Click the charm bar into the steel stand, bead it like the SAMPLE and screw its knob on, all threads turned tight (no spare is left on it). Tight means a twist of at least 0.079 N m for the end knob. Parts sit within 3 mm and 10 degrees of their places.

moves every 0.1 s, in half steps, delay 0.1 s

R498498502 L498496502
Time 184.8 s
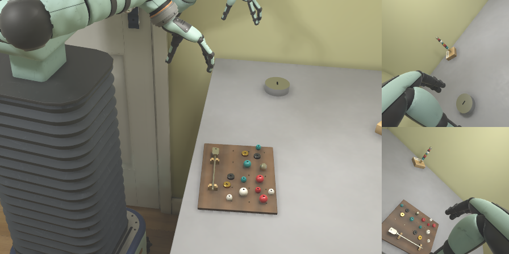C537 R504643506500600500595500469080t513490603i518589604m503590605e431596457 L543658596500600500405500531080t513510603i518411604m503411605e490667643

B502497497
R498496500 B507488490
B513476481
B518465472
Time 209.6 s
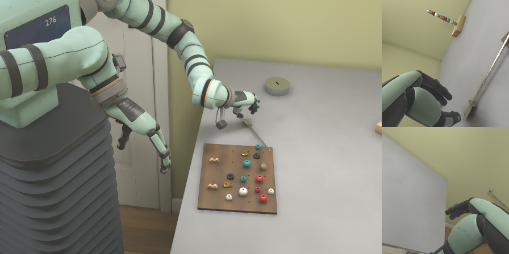C537 R482644423500600500582500443080t513490603i518589604m503590605e398596397 L546709549516588544409531472022t513478605i517443606m503443605e498669595

L502504502495498515500
L506508503492498523500
L508510503492498527500
L508514501492498527500
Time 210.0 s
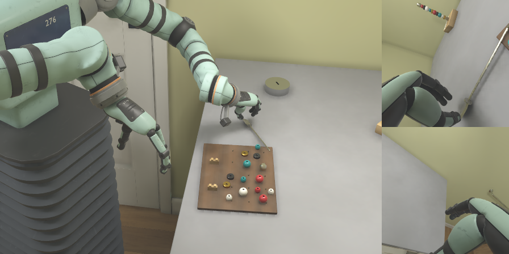C537 R482644423500600500582500443080t513490603i518589604m503590605e398596397 L547711549504591540406517470022t513478605i517443606m503443605e499667595

L506520501490498527500
L504520503493498517500
L500520502
L498514500500500502500
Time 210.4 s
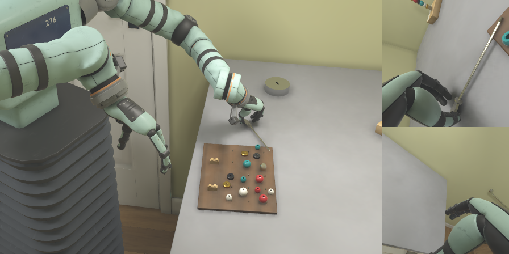C537 R482644423500600500582500443080t513490603i518589604m503590605e398596397 L548717549489593536405501468022t513478605i517443606m503443605e500666594

hold
Li501500500
Li501500500
Lt500498500i501501500m500501500
Lt500494500i501505500m500505500
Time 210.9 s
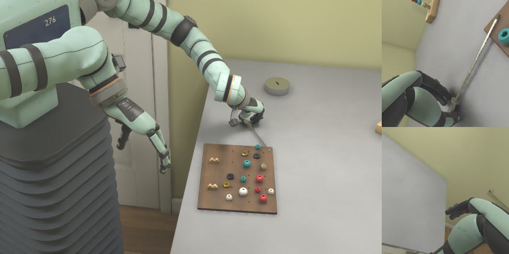C537 R481644423500600500582500443080t513490603i518589604m503590605e398596397 L548717549488593536405500468021t513478605i517444605m503443605e501666594

hold
Lt500495500i500505500m500505500
Lt500495500i500507500m500505500
Lt500499500m500505500
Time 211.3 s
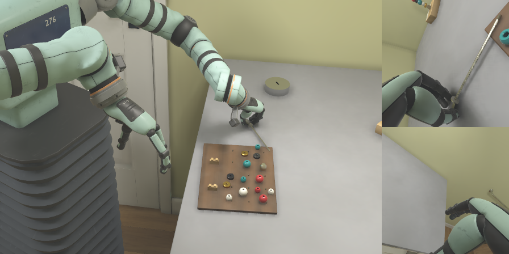C537 R482644423500600500582500443080t513490603i518589604m503590605e398596397 L548717549489593536405501468012t513472605i517445606m504449605e501666594

Li501503499m500505500
Lm500505500
Lt500494498i500507498m500501499
Lt501490497i500508498m500501499
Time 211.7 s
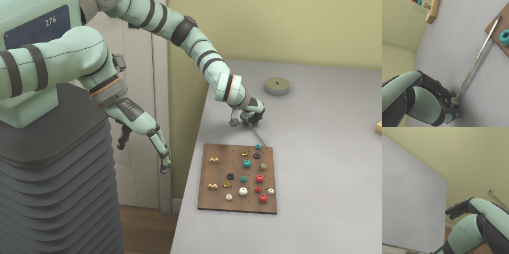C537 R482644423500600500582500443080t513490603i518589604m503590605e398596397 L548717549489593536405501468009t513472605i518449605m503453605e501666594

hold
L496490501m500501499
L496474501t500495499i500505499m500503499
L498462502t500494498
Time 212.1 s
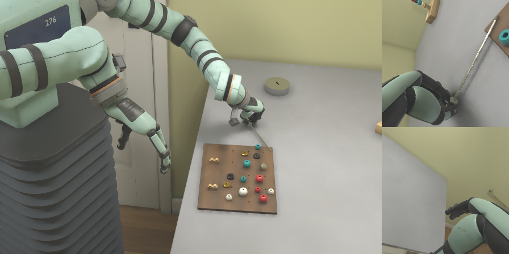C537 R482644423500600500582500443080t513490603i518589604m503590605e398596397 L548715549488593536405500468001t513467603i518453605m503453605e501665594

L496460499t500493498i499506498m500503499
L496470499t501492497i499506497m500503498
hold
Li500506498
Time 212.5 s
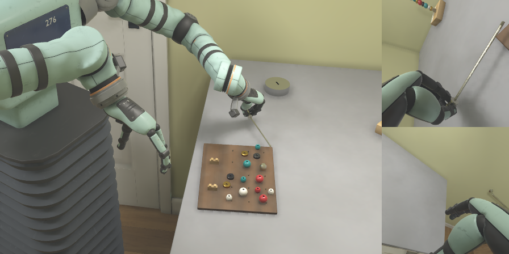C537 R482644423500600500582500443080t513490603i518589604m503590605e398596397 L548710549488593536405500468000t513466603i518454605m503454604e501664595

Lm501503499
L498496502498500500500
L504494511492498501500
L510490524482498499500e498474536
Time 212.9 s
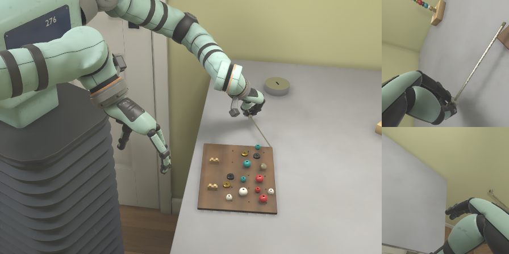C537 R482644423500600500582500443080t513490603i518589604m503590605e398596397 L548710550488594533405499468000t513466603i518454605m504454604e501663597

L516486537472496497500
L521482546466496497500t500490497i499507497
L525482549464496496500
L525482549464494498500
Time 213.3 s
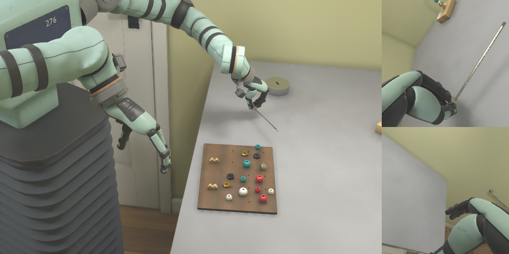C537 R482643424500600500582500443080t513490603i518589604m503590605e398596397 L553707558489599509406493466000t513466604i518454605m504454604e497655610

L523482546464494498500t501489496i499508497m500504499
L523482546464496496500t501492497i499506498m500503499
L523482546464496496500t501491496i499507497m500504498
L523484546464494496500t501489496i500508497
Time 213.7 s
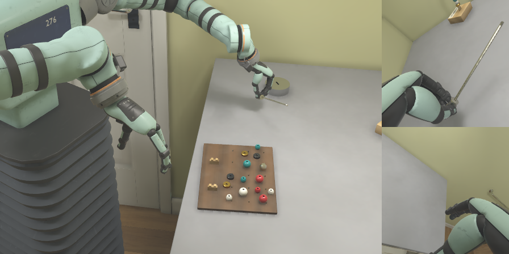C537 R482644423500600500582500443080t513490603i518589604m503590605e398596397 L559704568490598482407485466000t513466604i517454605m504454605e490648622

L523484546464494496500t501492497i500506498m500503499
L523484546464494496500
L523484546464494496500t501490496i499508497
L523486546466496497500t500492497i499507497
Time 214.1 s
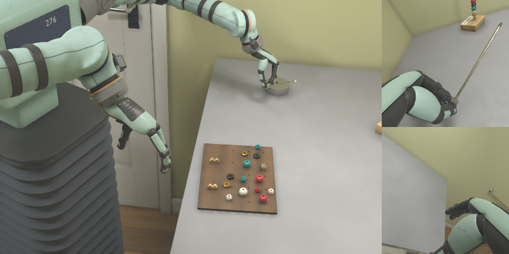C537 R482644424500600500582500443080t513490603i518589604m503590605e398596397 L565701578494589455408477467000t513466604i518454605m504454605e482646628

L523486546466496497500
L523486546464494496500
L523486546464494496500t501492497
L523486544464494496500
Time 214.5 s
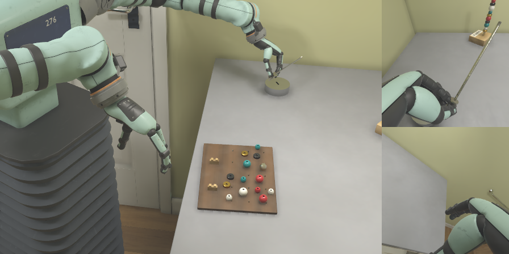C537 R482644424500600500582500443080t513490603i518589604m503590605e398596397 L570698586497576435409471470000t513466604i517454605m504454605e479649629

L523490544466494497500
L523498544466494497500t501491497
L519512535470496497500
L512530526478498498500t501490496i500507497m500504498
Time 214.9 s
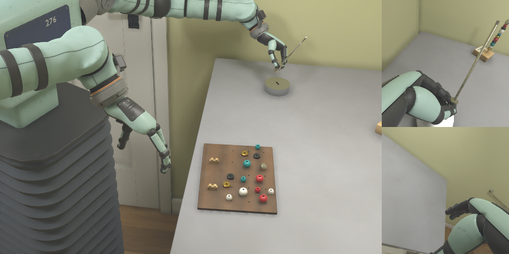C537 R482644424500600500582500443080t513490603i518589604m503590605e398596397 L576697596502556417409466475000t513466604i517454605m504454605e480657624

L506538513488498498500t501491497i500506498m500503499
L502534502t501490496i500507497m500504498
L498520500t501488496i499509497
Lt501491497i499507497m500503498
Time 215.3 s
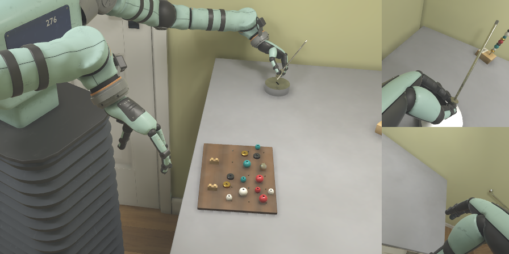C537 R482644424500600500582500443080t513490603i518589604m503590605e398596397 L578706598503549413409465477000t513466604i518454605m504454605e484664617

L496496499t501492497
L496496499
hold
L498498500499500494500i500506498
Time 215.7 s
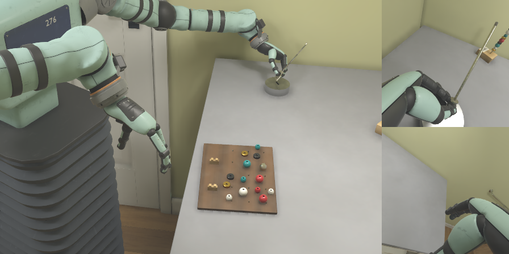C537 R482644424500600500582500443080t513490603i518589604m503590605e398596397 L578706598503549413409465477000t513466604i517454605m504454604e484664617

L498502500497500483500
L496506499497500481500
L496508499498500486500
L498506500
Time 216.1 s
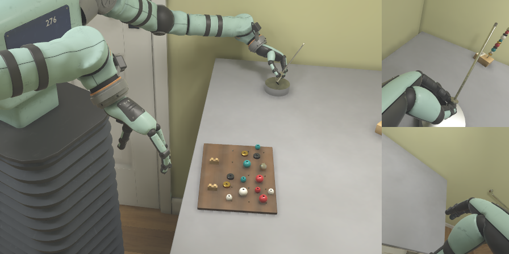C537 R482644424500600500582500443080t513490603i518589604m503590605e398596397 L578708598508547412406475478000t513466604i517454605m503454604e482668615

L500502500
L502500500500500498500
L502498500
L498498500504500490500
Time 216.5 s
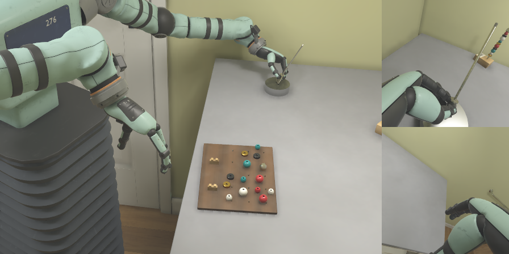C537 R482644424500600500582500443080t513490603i518589604m503590605e398596397 L579709599509547412405476478000t513466604i517454605m503454605e483668614

L494496497506500479500
L491496494506500473500
L489496492505498470500t499492497i500507497m500502499
L488498496497498469500
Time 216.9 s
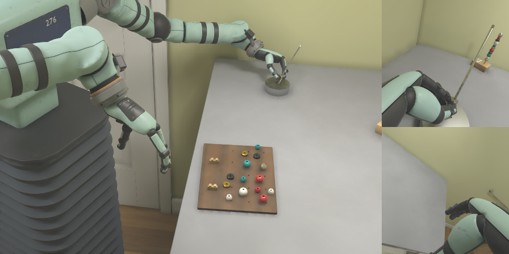C537 R482644424500600500582500443080t513490603i518589604m503590605e398596397 L578709598517548414403493477000t513466604i517454605m504454604e479672613

L490502500486500471500
L491506503479500478500t500491497i500507497
L493508505474498486500t500489496i500508497m500503499
L495504505479498493500t501487495i500509496m500504499
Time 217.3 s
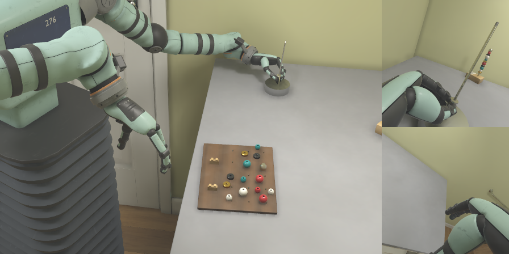C537 R482644424500600500582500443080t513490603i518589604m503590605e398596397 L577710598526535410403508476000t513466604i518454605m503454604e477678608

L496498501490500496500t501488495
Lt500492497i499506498m500502499
hold
hold
